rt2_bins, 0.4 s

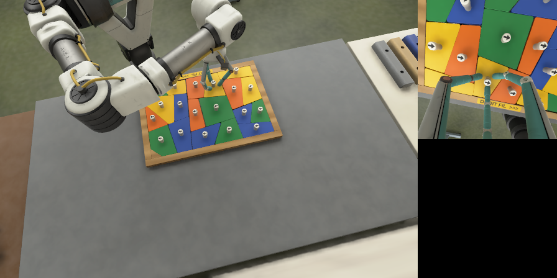R 394 132 28, 3 -1 -100, -63 -78 -1, 28, tips 0 -20 199, 18 10 199, -18 10 199. Base. Camera 807 -151 700, -33 19 -92, 58 82 -4

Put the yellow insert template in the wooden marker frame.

0 128 127 153 130 134 128 208 128 125 128 130 129 128 127 129 128 128 128 128
